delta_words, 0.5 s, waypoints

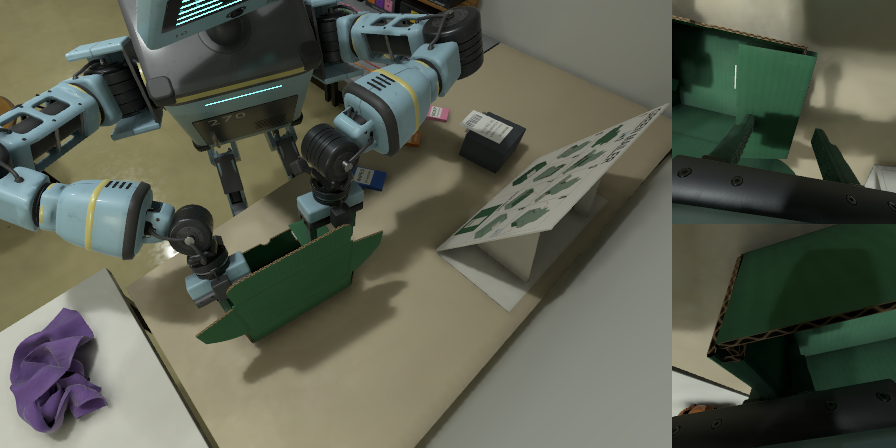R -210 686 248, 25 87 -42, 86 0 51, 14. L -28 603 376, -3 99 -13, 86 10 50, 70. Base. Camera 714, -3 83 56, 100 3 0

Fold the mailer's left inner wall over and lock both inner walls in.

R left 1 down 3 near 1 tipaway 0 L left 1 down 6 near 1 tipnear 1 ccw 1 B500500500
